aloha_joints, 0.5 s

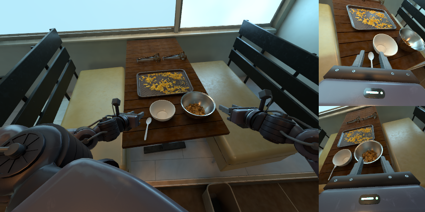R joints 46 30 -48 102 -44 -29 -106, 596 40 1129, 57 64 -51, 70 -71 -11, 52. L joints 94 120 -146 141 22 -36 -104, 382 383 1044, 82 20 -54, 36 -91 20, 43. Torso joints 845. Camera 116 48 1555, 54 40 -74, 60 -80 0
[1.643, 2.100, -2.545, 2.466, 0.383, -0.629, -1.822, 0.39, 0.808, 0.529, -0.831, 1.774, -0.771, -0.498, -1.846, 0.47, 0.845]

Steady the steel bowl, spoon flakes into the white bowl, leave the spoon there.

[1.288, 1.573, -2.577, 2.391, 1.120, -0.793, -1.935, 0.27, 0.821, 0.446, -0.884, 1.645, -0.682, -0.549, -1.902, 0.40, 0.845]
